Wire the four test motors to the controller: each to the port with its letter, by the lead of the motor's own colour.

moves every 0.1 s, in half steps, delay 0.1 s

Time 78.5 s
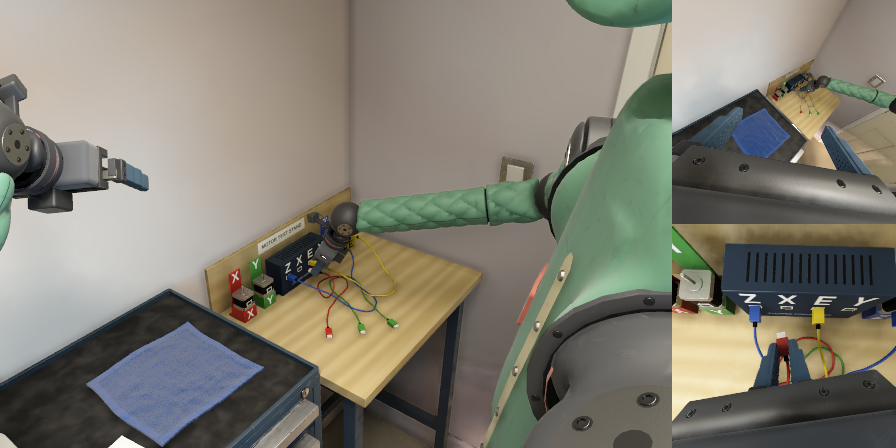C528 R483707567460588527542491590015e622628514 L422573410508557582599489498110e421623268

R478510515492524506500
R482504513494518505500
R488500508497510504500
R495498503
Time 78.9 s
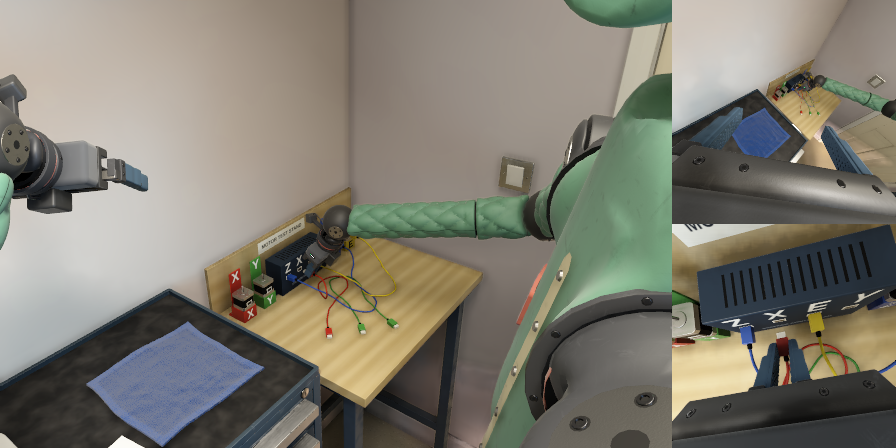C528 R478711571461588529559499581015e616637511 L422574410508557582599489498110e421623268

hold
hold
hold
hold
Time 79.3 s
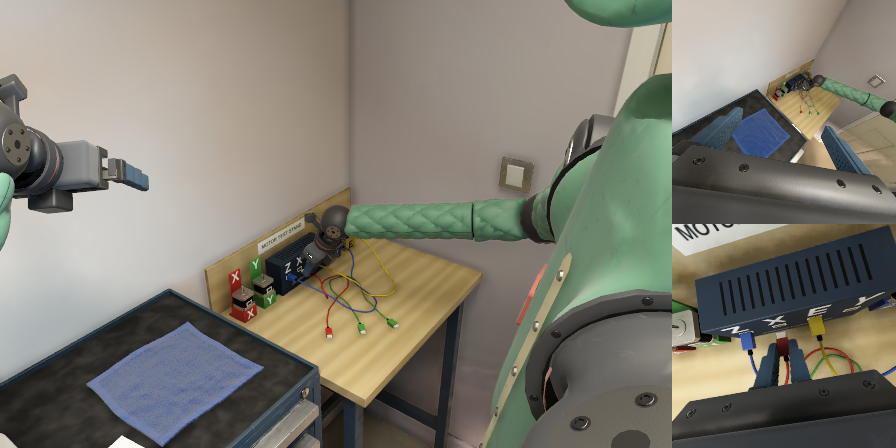C528 R477711572461588529560500580015e615638510 L422573410508557582599489498110e421623268

hold
R498496501
R495494503
R494494505
R492496506
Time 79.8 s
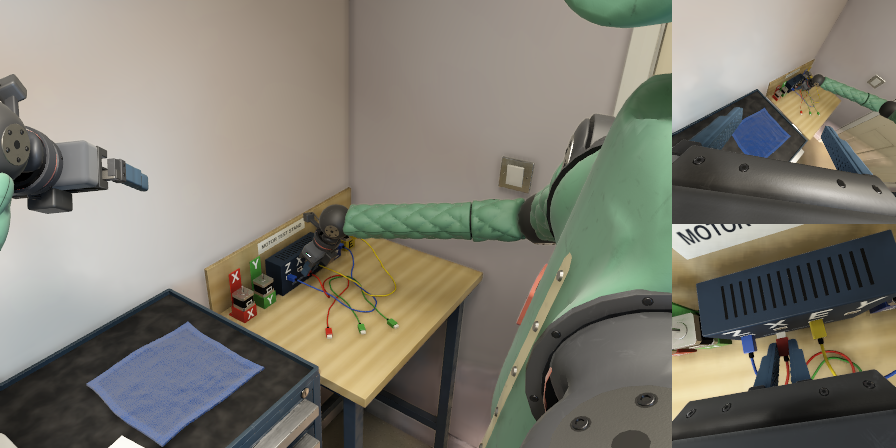C528 R476711573461588529560500580015e613638510 L422573410508557582599489498110e421623268

R492496506501500502500
R490494507502500504500
R488496508504500503500
R484496512504500505500
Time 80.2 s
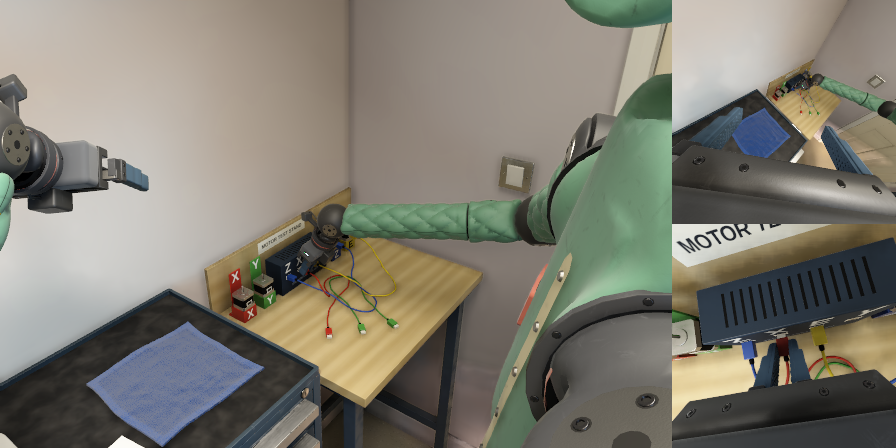C528 R475711574461587529560500580015e612639510 L423573410508557582599489498110e421623268

R484496512
R486496511504500505500
R486496511505500506500
hold
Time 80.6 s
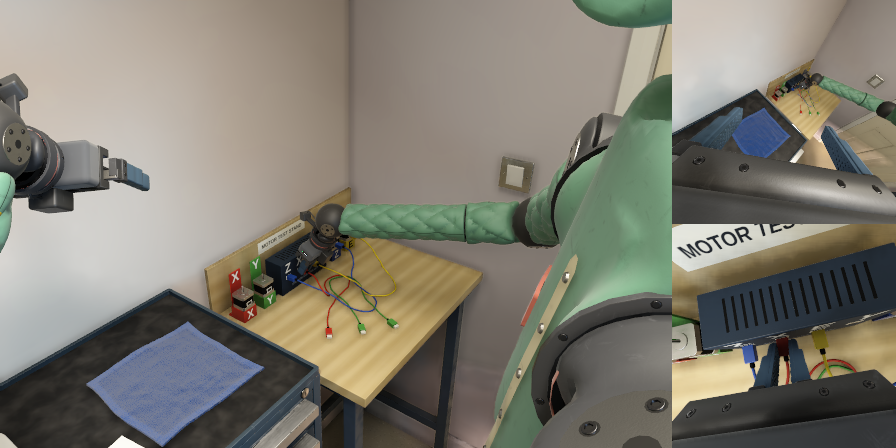C528 R474711574461587529560500580015e610640510 L423573410508556582599489498110e421624269

hold
R491496509504500505500
R494496505504500503500
R498496501501500502500
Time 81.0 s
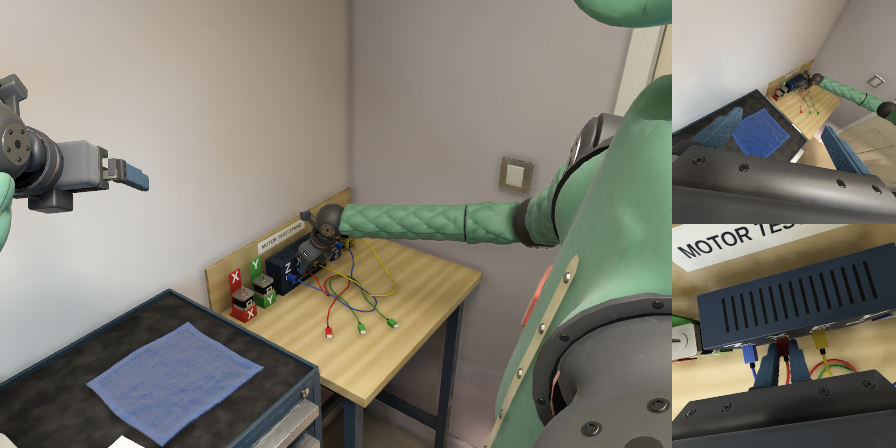C528 R474711574461587529560500580015e610640510 L422573410508557582599489498110e421624269

R502496499
R501496497
R501496497
hold
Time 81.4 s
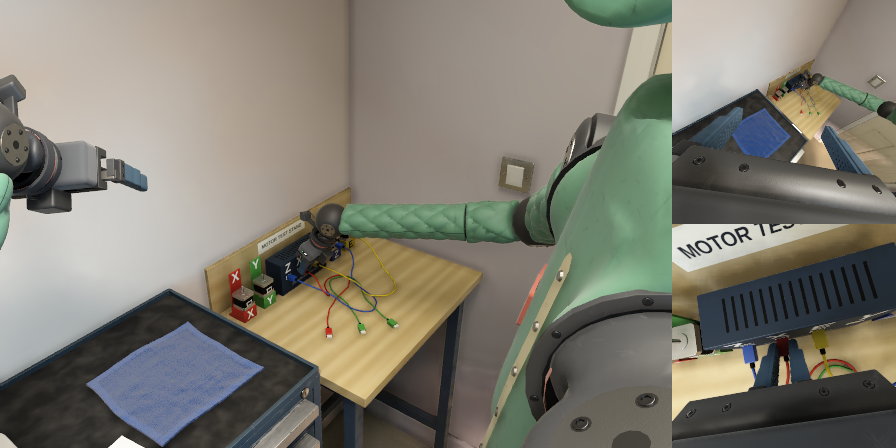C528 R474711574461587529560500580015e611639510 L422574410508557582599489498110e421624269

hold
R501496497500500500514
hold
hold
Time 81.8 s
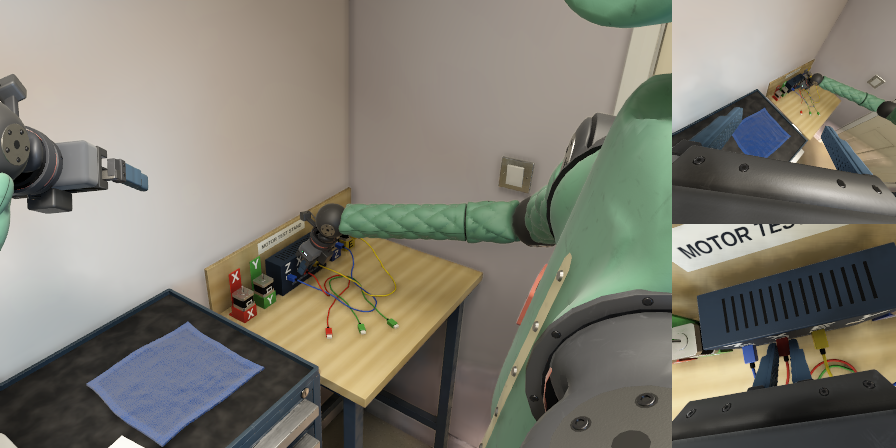C528 R474711575461587529560500580027e611639510 L422573410508557582599489498110e421623268

hold
hold
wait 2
R503490496
R505484496502498499500
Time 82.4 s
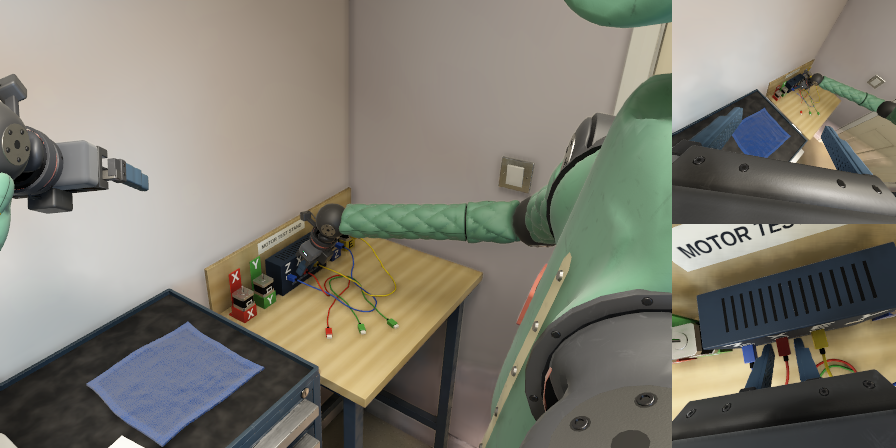C528 R474711574461587529560500580029e611639510 L422573410508557582599489498110e421623268

R510478493505494497500
R514474489510488497500
R519470484515482495500
R523470480518476491500
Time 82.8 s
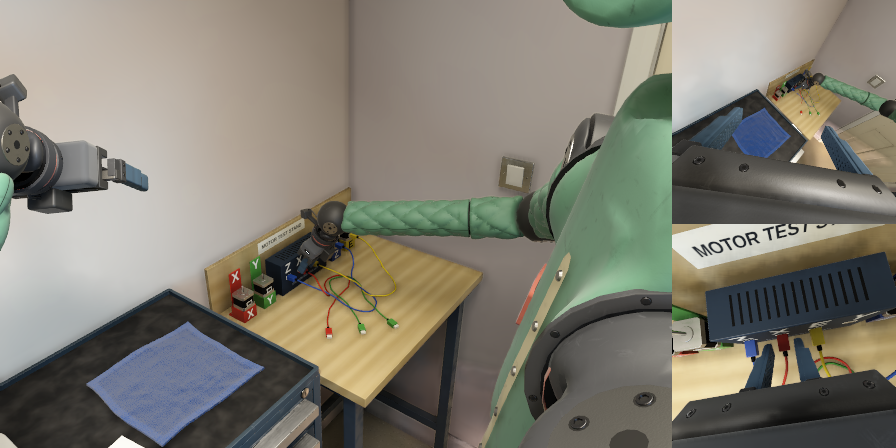C528 R475708573461587531556496583029e614636511 L422574410508557582599489498110e421623268

R528472480521472488500
R526476481521470488500
R524480477522470487500
R519484475521472488500
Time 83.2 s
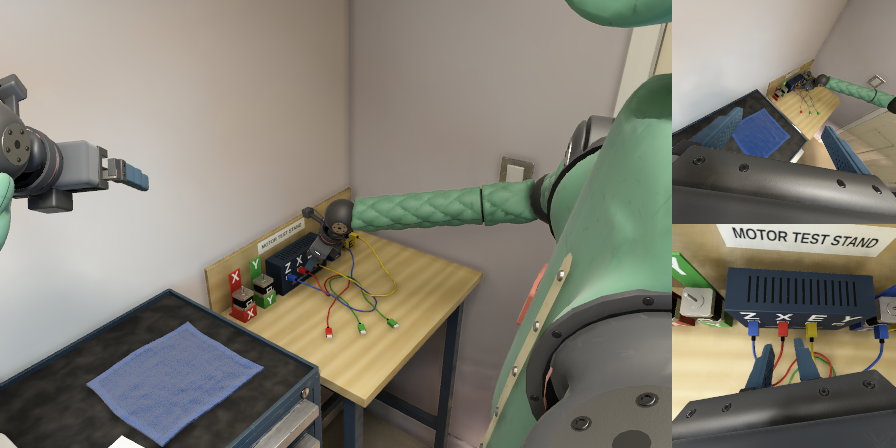C528 R480702569461585535538480590029e621626515 L423573410508557582599489498110e421623268

R515488472520470486500
R513492472519470484500
R510496471519470484500
R508498467518470482500
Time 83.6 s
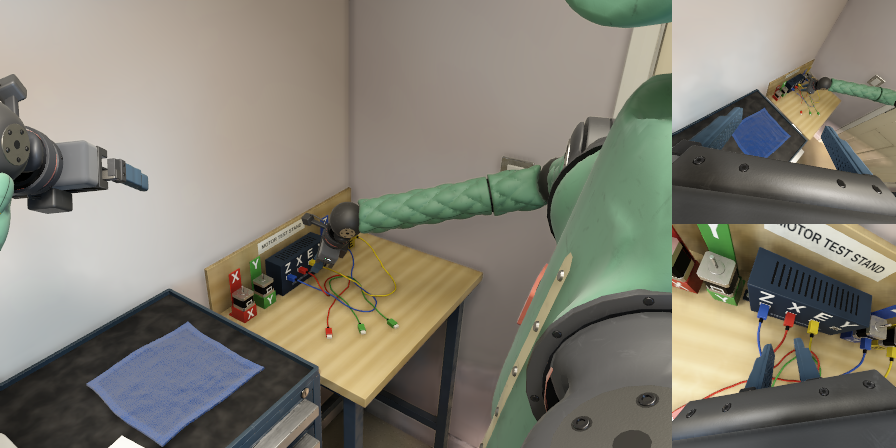C528 R484701563462583540511461591029e625617518 L422573410508557582599489498110e421623268

R507498470517470480500
R507498470515468481500
R507498470513468480500
R507496470513470480500
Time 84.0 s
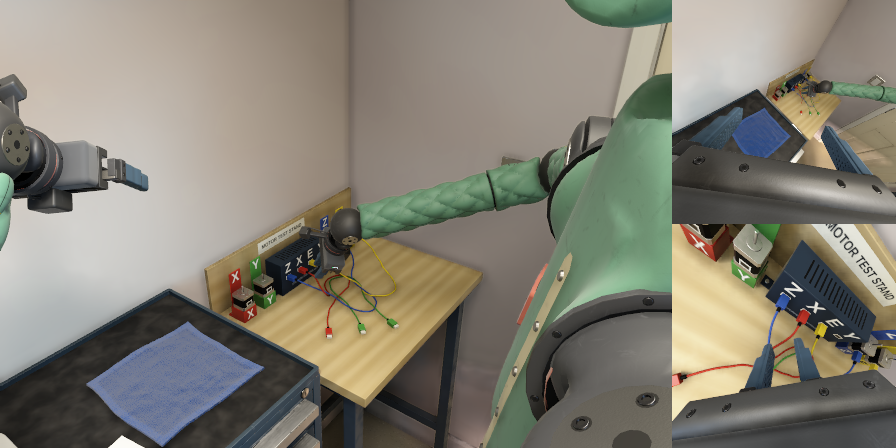C528 R485701558463583541488452587029e624614520 L422573410508557582599489498110e421623268

R507496468510470480500
R508500467507468479500
R507498468506468479500
R507498470503468479500
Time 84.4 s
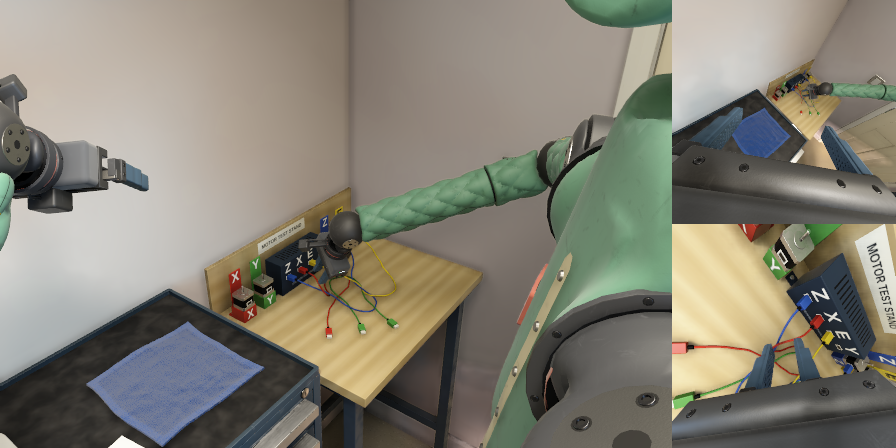C528 R486702551467586539457450575029e623609522 L422573410508557582599489498110e421623268

R507496470503468479500
R509498469500466478500
R507498468498468479500
R508498467497466479500
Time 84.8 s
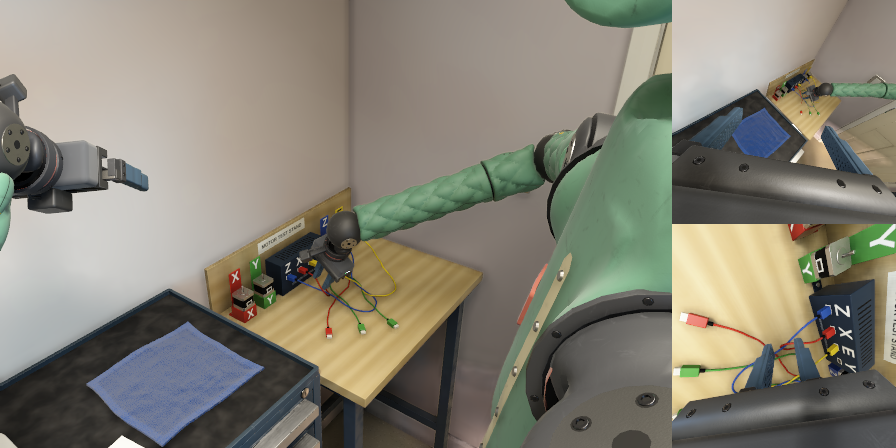C528 R487702546472590534436456563029e622607523 L422573410508557582599489498110e421623268

R507498468495466480500
R508500467495466480500
R508502467493468481500
R510504466490468480500
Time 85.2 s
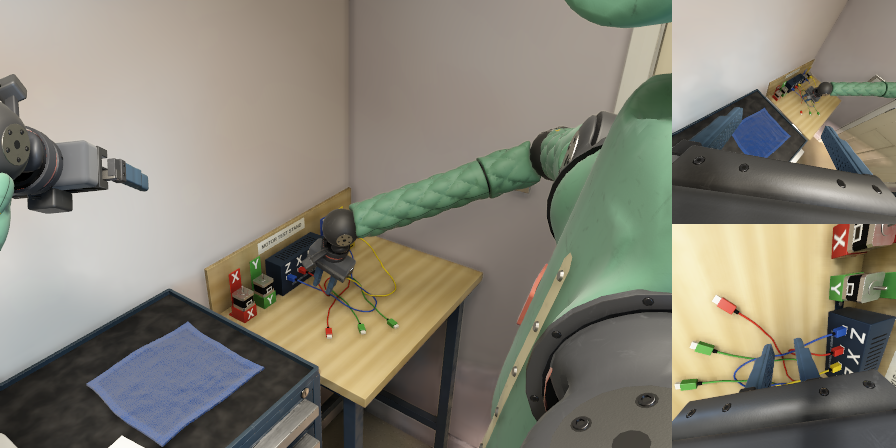C528 R488702539478594525416469545029e620606524 L422573410508557582599489498110e421623268

R507502468489468483500
R507504465488466484500
R507504465486466485500
R507502465486468485500
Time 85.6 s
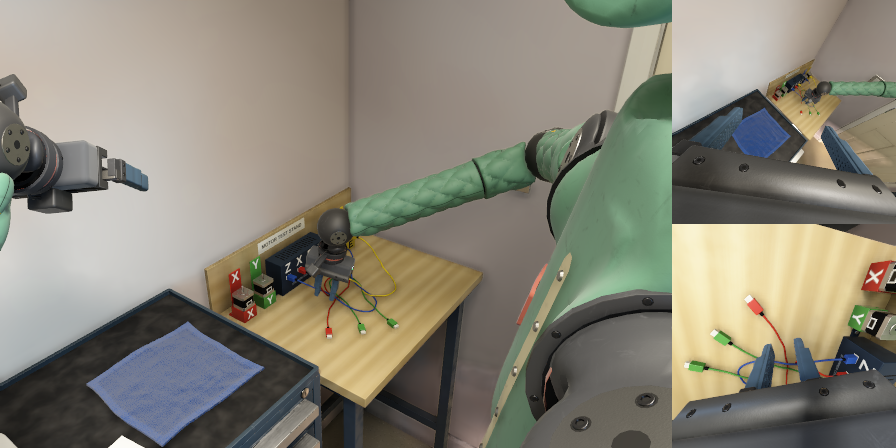C528 R490704532487598513404484525029e617607524 L422573410508557582599489498110e421623268

R509502464484466486500
R508504467485466487500
R507504470486472489500
R507502472487476491500
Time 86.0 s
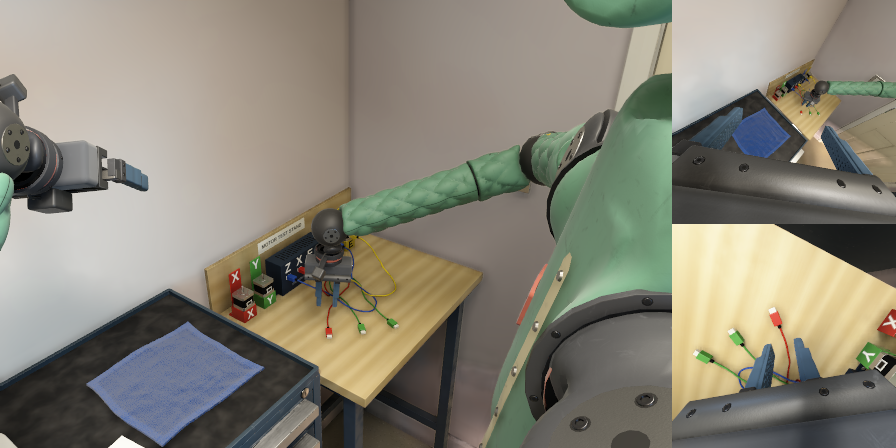C528 R492706525496600500400496501029e614609524 L422573410508557582599489498110e421623268

R506500479488482495500
R503498488492488497500
R504496494
R503496496
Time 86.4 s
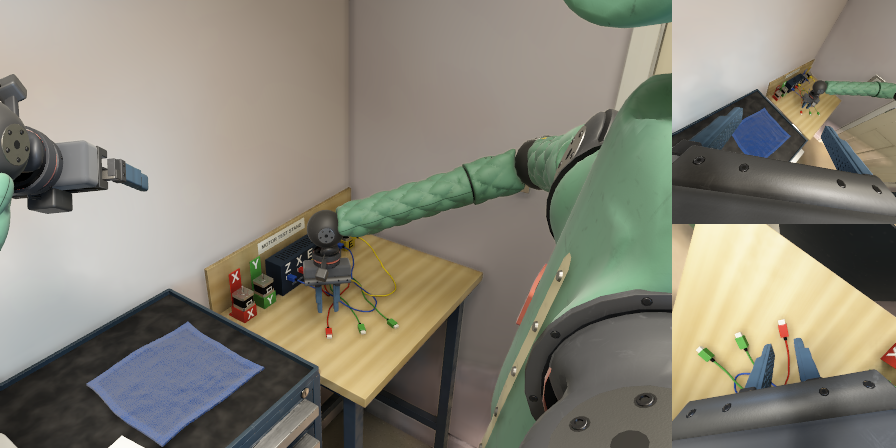C528 R492706521501600491401500487029e612611524 L422574410508557582599489498110e421623268

hold
hold
R501506497
R501518497500502500500
R503534496497502499500
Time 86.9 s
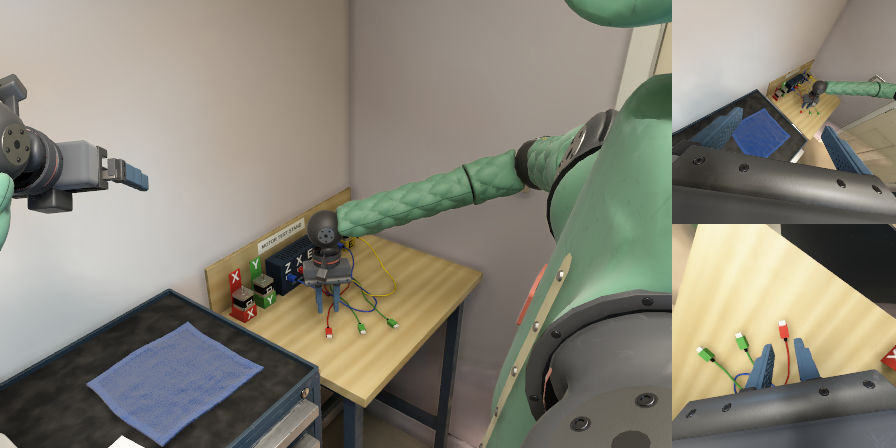C528 R492707521501600491401500487029e612611524 L422573410508557582599489498110e421623268

R502546495497504499500
R501550493
R502546495498502501500
R501532497498502501500
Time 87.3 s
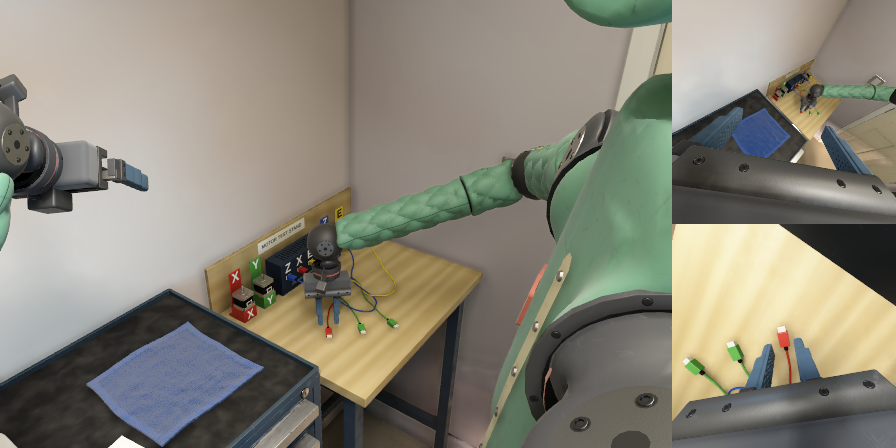C528 R492718521502599489401500489029e610618522 L422574410508557582599489498110e421623268

R501522497
R501512497
R502506499
hold
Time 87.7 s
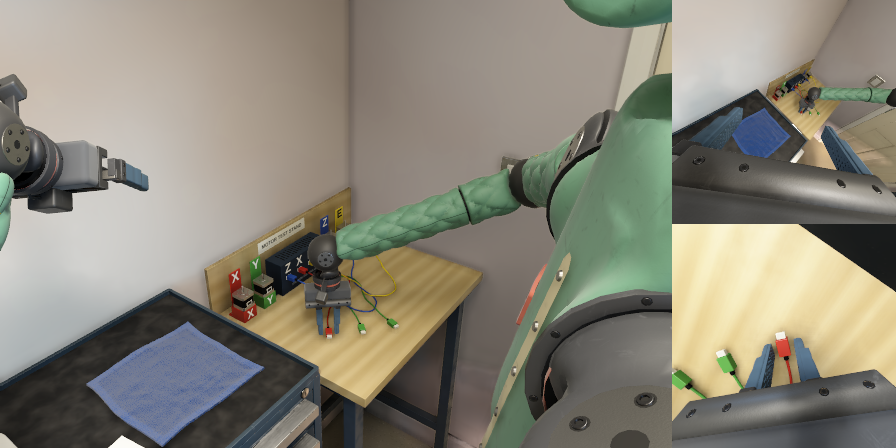C528 R492723520501599488401500490029e609620521 L422573410508557582599489498110e421623268

hold
R501496497500500500472
hold
hold
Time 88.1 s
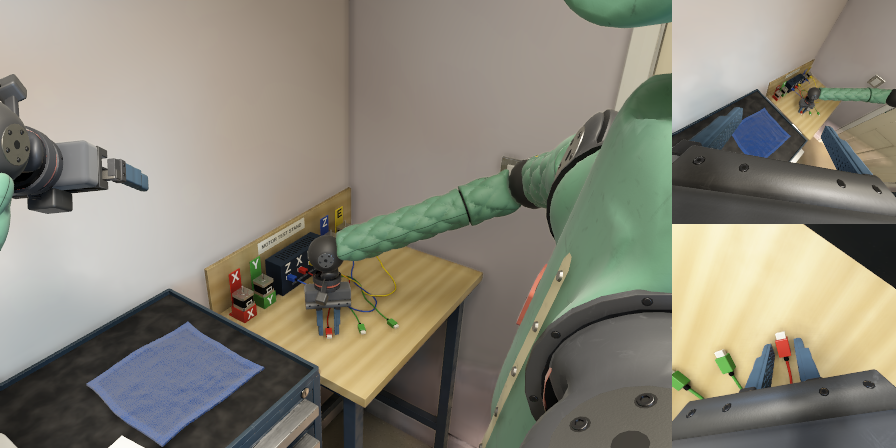C528 R492723521501599488401500490029e609621521 L422573410508557582599489498110e421623268

hold
hold
hold
R501492497
R501486497503502501500
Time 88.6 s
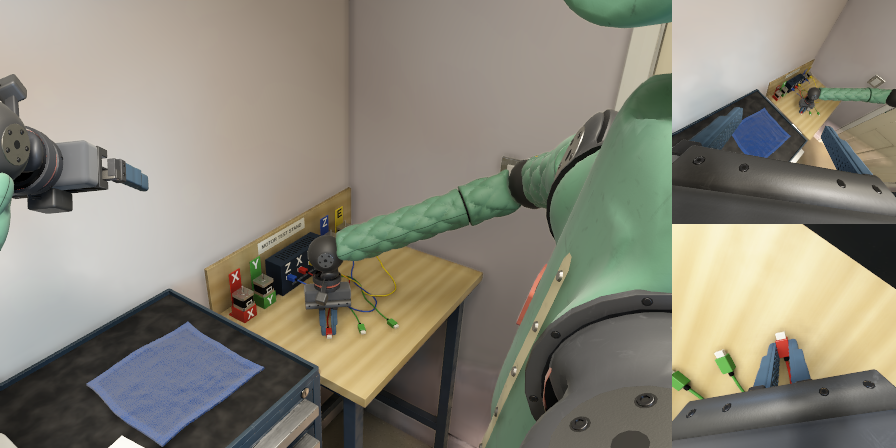C528 R492723520501599488401500490015e609620521 L422573410508557582599489498110e421623268

R497478499504506500500
R496472500505514502500
R493466499509522505500
R491464500513526505500
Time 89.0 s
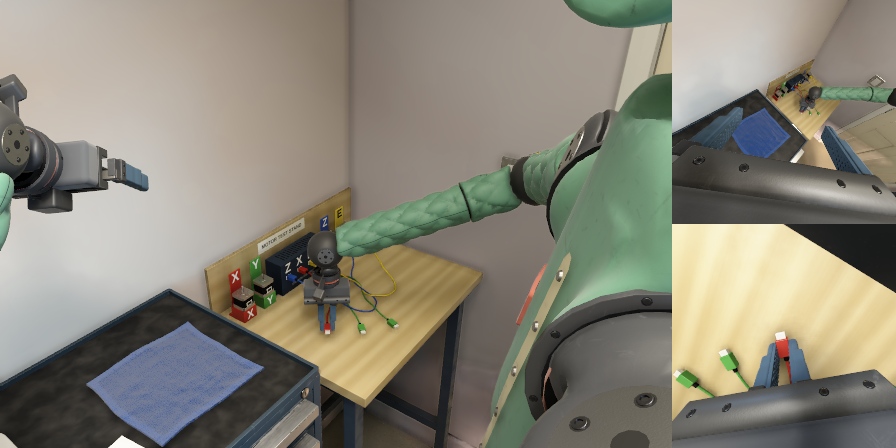C528 R492719521500600491400499497015e610619521 L422573410508557582599489498110e421623268

R488462499514532506500
R486464498514534506500
R487466500515534508500
R485468501513534509500
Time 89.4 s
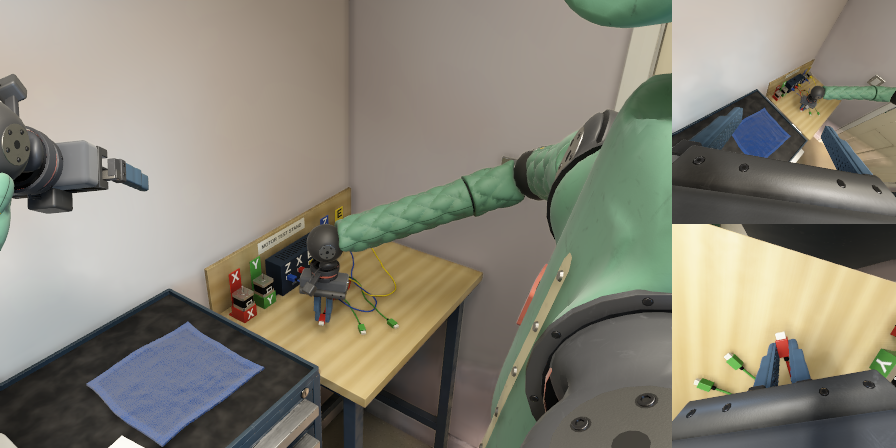C528 R488712521494600502402494520015e612616522 L422573410508557582599489498110e421623268

R483472502512536510500
R480478501512538512500
R478486500511536513500
R476492501508536512500
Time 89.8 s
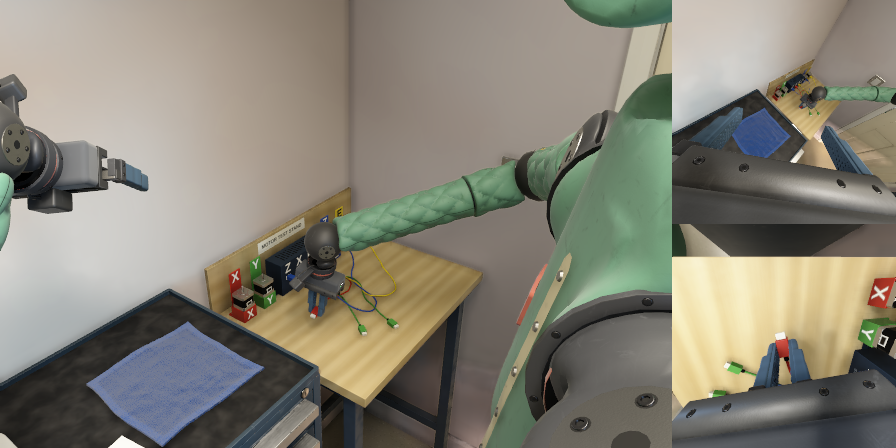C528 R484707522488598514412483545015e612616522 L422573410508557582599489498110e421623269

R473494500508536512500
R471496501506536513500
R472496502504536513500
R474496502503536514500
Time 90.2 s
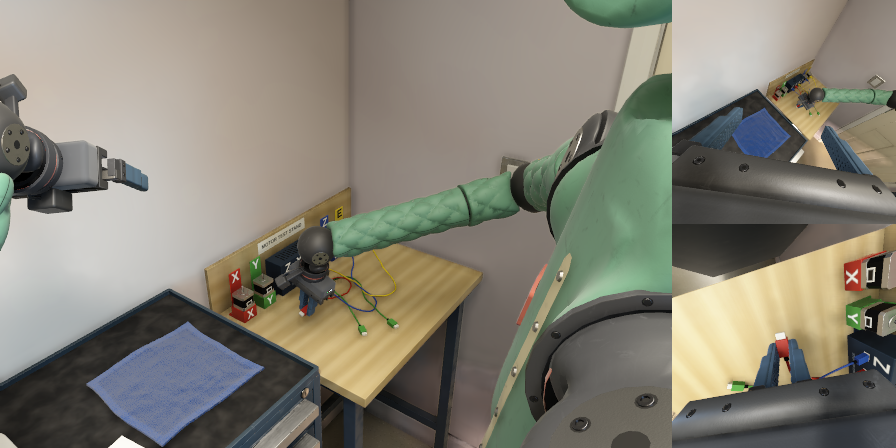C528 R478707522484596522429474565015e610622520 L422574410508557582599489498110e421623269

R474496502502536513500
R474496502499536512500
R472496502497538512500
R473496500497536512500
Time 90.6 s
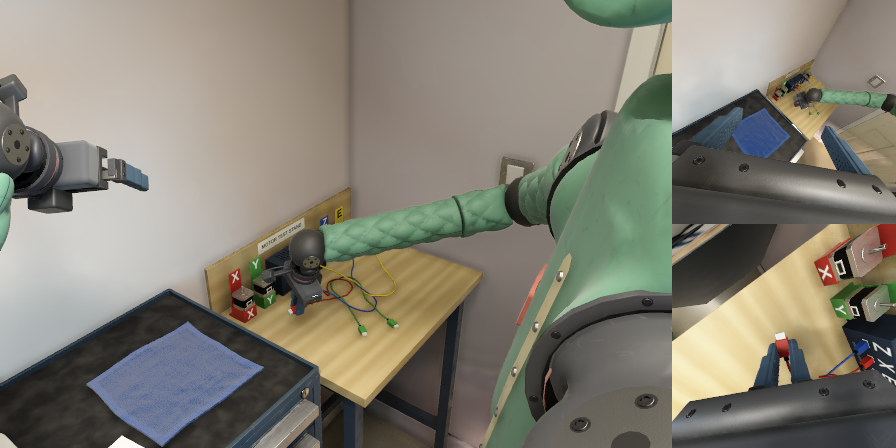C528 R471707524482595526455468584015e606631516 L422573410508557582599489498110e421623269

R473496500495536512500
R474496502494536510500
R474496502492536511500
R471494501491536509500
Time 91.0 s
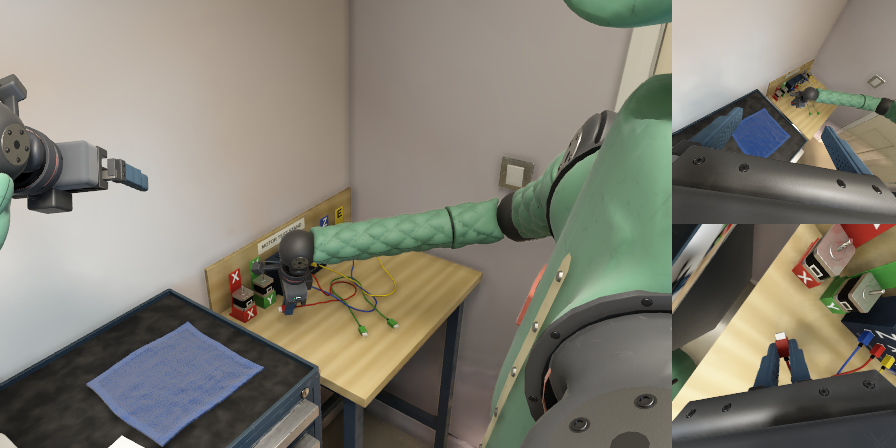C528 R466707524482595527479470593015e603637513 L422574410508557582599489498110e421623269

R471496501490536507500
R472496502488534508500
R474496502487536506500
R474496502487536504500
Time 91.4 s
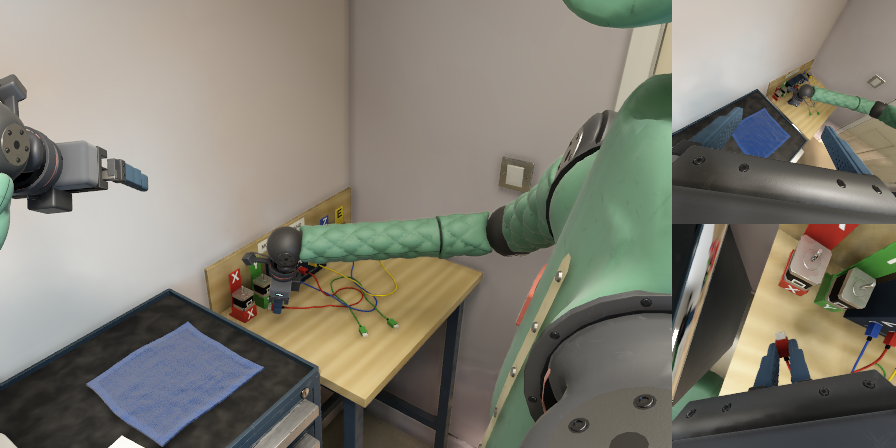C528 R460707525483596523506477597015e597644509 L422574410508557582599489498110e421623269

R475500503487536504500
R477504507487536504500
R479506508486536503500
R480510510485536501500
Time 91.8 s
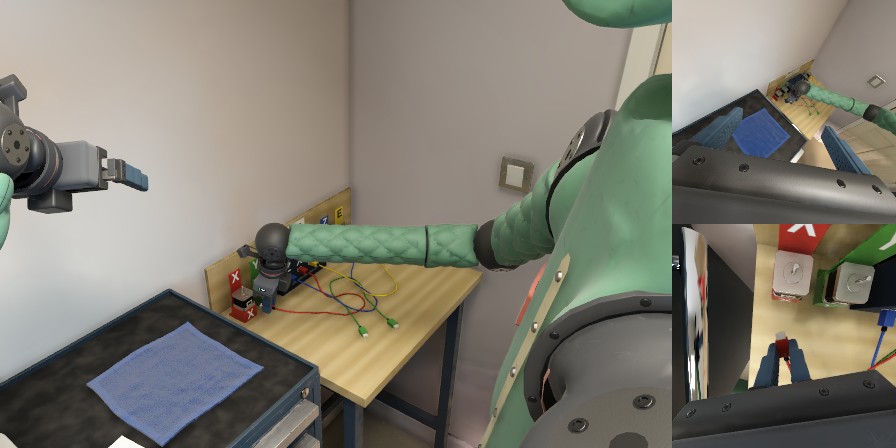C528 R454708526486597517532488594015e589651504 L422574410508557582599489498110e421623269

R481512511485534501500
R482510513487530500500
R484506512491524500500
R484504508493518499500
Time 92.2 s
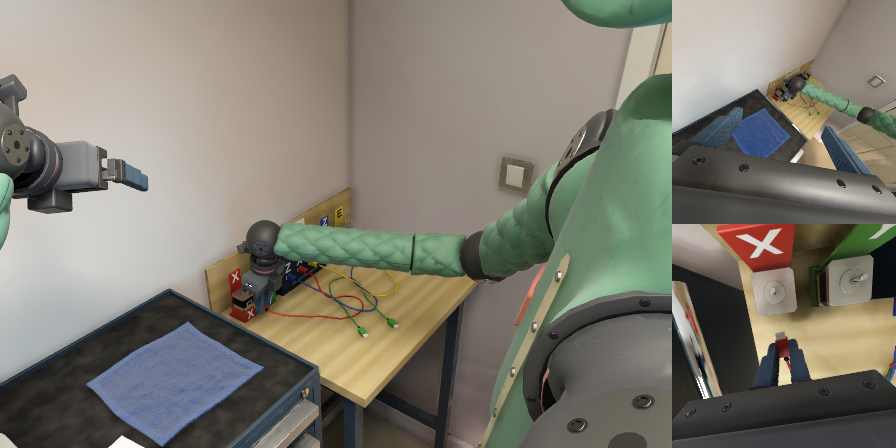C528 R450711530489599509554498584015e582656500 L422574410508557582599489498110e421623269

R488500508496512500500
R493496504
R498498501
hold
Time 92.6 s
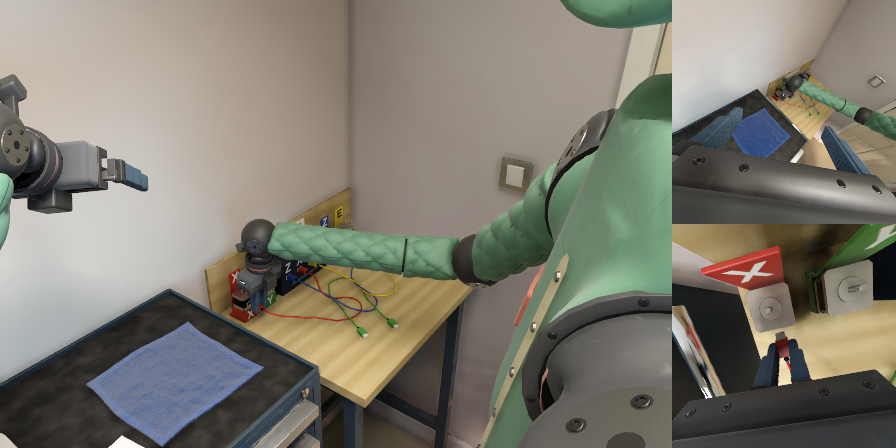C528 R447712531490599507560500580015e577657499 L422574410508557582599489498110e421623269

hold
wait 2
R499494498
R496494502
R494494505
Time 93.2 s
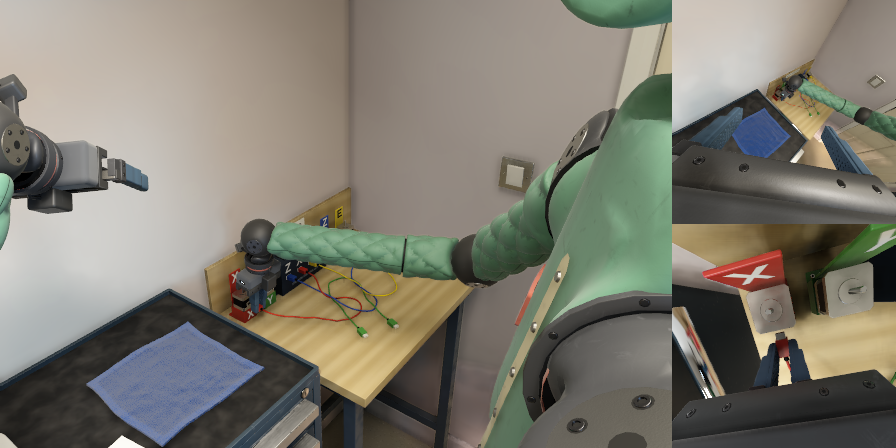C528 R447712532490599507560500580015e577657499 L422573410508557582599489498110e421623269

R491494504
R489494505501500502500
R490496507
R489496510504500503500
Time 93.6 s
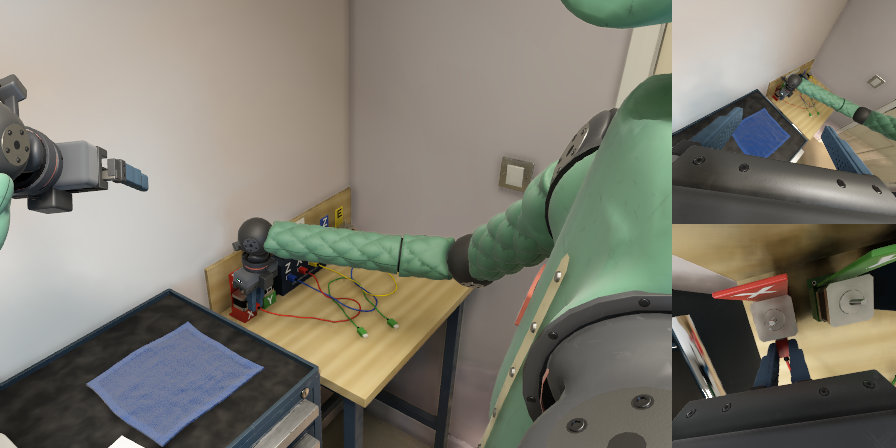C528 R445712533490599507560500580015e575657499 L422574410508557582599489498110e421623269

R486496511504500505500
R485496510504500505500
R486496509503500505500
R486496511
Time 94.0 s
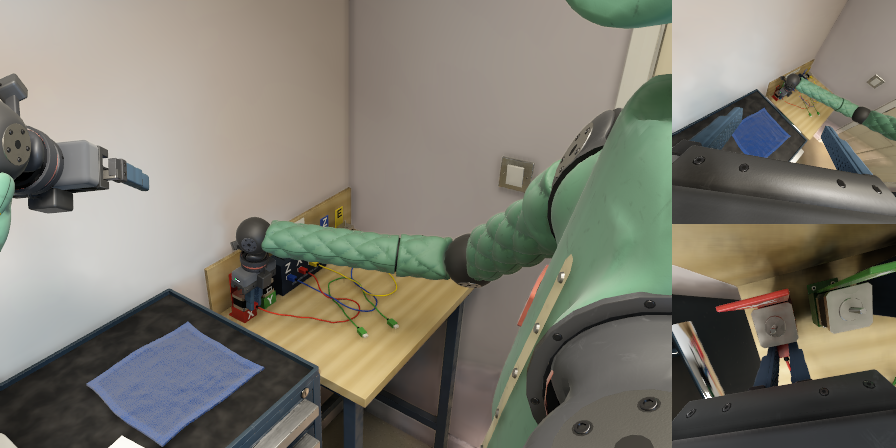C528 R444712534490599508560500580015e573657498 L423573410508556582599489498110e421623269

R487496511505500506500
hold
hold
hold
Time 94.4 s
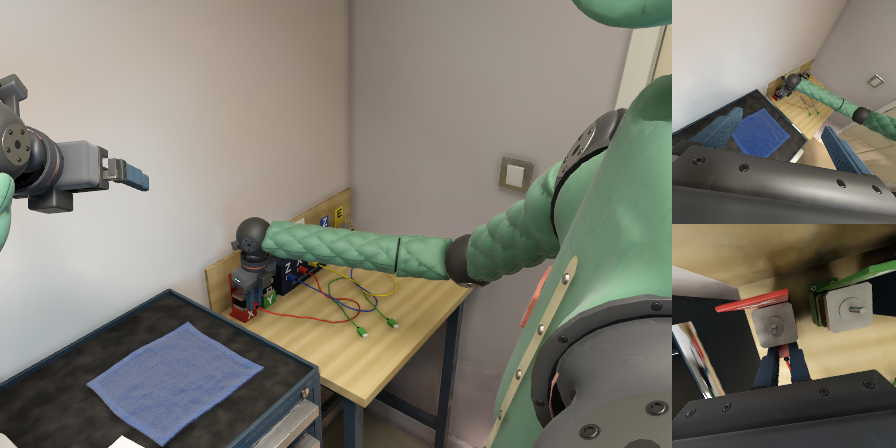C528 R444712534490599508560500580015e572657498 L423573410508557582599489498110e421623269

hold
R490496507503498505500
R495496503502498504500
R498496501
R501496497501500502500
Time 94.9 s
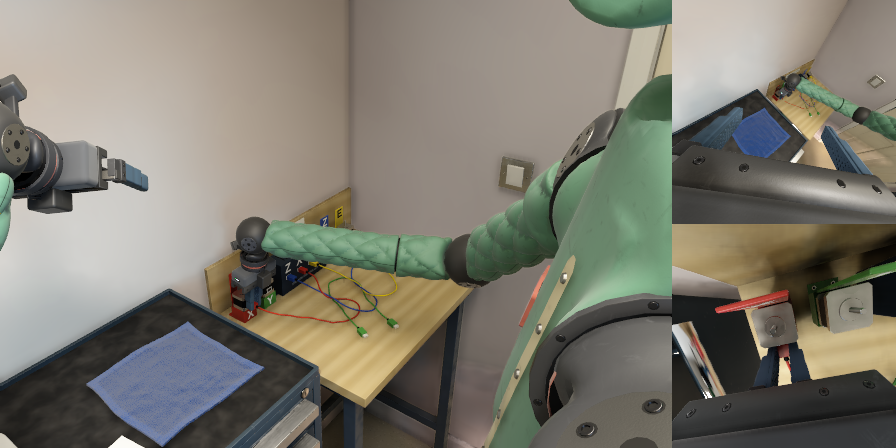C528 R444712534490599508560500580015e572657498 L422574410508557582599489498110e421623269

R503494496
hold
hold
hold
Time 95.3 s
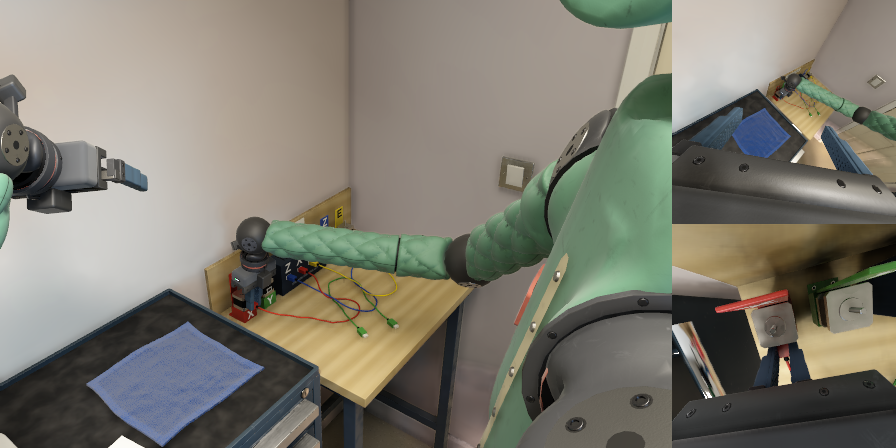C528 R444712534490599508560500580015e573657499 L422574410508557582599489498110e421623269

R503496496500500500514
hold
hold
hold
